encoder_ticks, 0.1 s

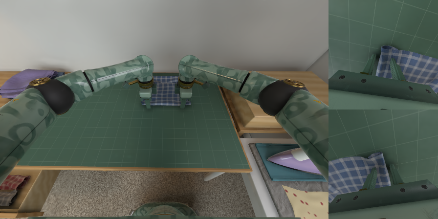R joints 87 15 -87 66 108 -101 -8, 593 -91 814, 1 0 -100, -100 0 -1, 36. L joints 88 13 -88 64 109 -100 -8, 594 79 814, 1 0 -100, 100 -1 1, 40. Torso joints 256. Base. Head 0 52. Camera 176 0 1284, 62 0 -78, 0 -100 0
3037,2222,1063,2798,3280,904,1959,36,3044,2200,1050,2780,3283,914,1951,40,256,0,0,2048,2049,2635

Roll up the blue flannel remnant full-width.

3036,2222,1062,2799,3280,906,1964,34,3041,2200,1049,2780,3281,916,1950,34,255,0,0,2048,2049,2636
